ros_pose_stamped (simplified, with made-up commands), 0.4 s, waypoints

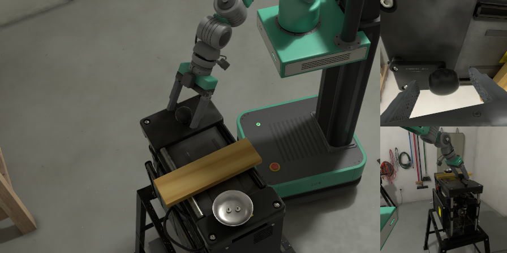R 554 388 1081, 49 30 -82, -53 85 0, 88. Camera 621 1316 2204, -5 -62 -79, -97 21 -10
pose: {position: {x: 0.5544, y: 0.3885, z: 1.0810}, orientation: {x: -0.263, y: 0.917, z: 0.082, w: 0.289}}
gripper: {position: 0.0876}

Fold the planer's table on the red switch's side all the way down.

pose: {position: {x: 0.4852, y: 0.4001, z: 1.1189}, orientation: {x: -0.329, y: 0.899, z: 0.039, w: 0.286}}
